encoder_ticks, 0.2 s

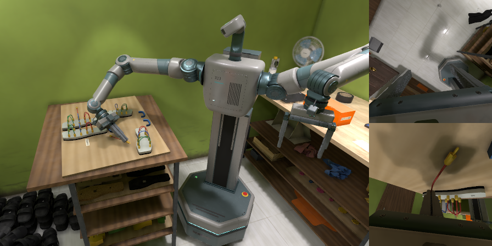R joints 60 87 -89 91 147 -68 70, 426 -471 52, 4 80 -60, -100 5 0, 2. L joints -21 128 28 117 122 -76 39, 472 380 319, 0 0 -100, 0 -100 0, 128. Torso joints 682. Base. Camera 1315 276 833, -79 -34 -51, -42 91 4
2734,3041,1034,3083,3722,1276,2842,2,1808,3500,2363,3383,3438,1182,2496,128,682,0,0,2048

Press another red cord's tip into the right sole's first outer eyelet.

2790,3092,1094,3185,3584,1268,3012,0,1808,3499,2363,3383,3437,1182,2496,128,682,0,0,2048
